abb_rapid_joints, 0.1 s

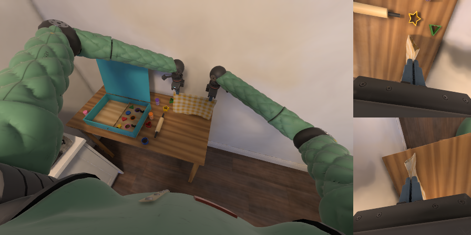R joints 53 30 -62 97 53 -96 -28, 803 -98 234, 9 -1 -100, -99 13 -9, 2. L joints 92 33 -117 94 84 -60 -34, 827 134 235, 10 -1 -100, 99 -12 10, 2. Torso joints 920. Base. Camera 142 14 870, 59 11 -80, 18 -98 0
T_ROB_R: MoveAbsJ [52.6,30.3,-62.0,96.6,53.5,-96.5,-27.7], vmax, fine, tool0;
T_ROB_R: g_MoveTo 2.0;
T_ROB_L: MoveAbsJ [92.1,33.1,-117.0,94.2,84.1,-60.5,-33.8], vmax, fine, tool0;
T_ROB_L: g_MoveTo 2.1;
Set_torso [919.8];
Set_base [0.0,0.0,0.0];

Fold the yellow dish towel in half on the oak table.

T_ROB_R: MoveAbsJ [51.7,31.4,-63.2,99.5,48.2,-93.6,-26.0], vmax, fine, tool0;
T_ROB_R: g_MoveTo 0.0;
T_ROB_L: MoveAbsJ [92.6,34.0,-118.6,97.2,76.9,-56.7,-28.3], vmax, fine, tool0;
T_ROB_L: g_MoveTo 1.0;
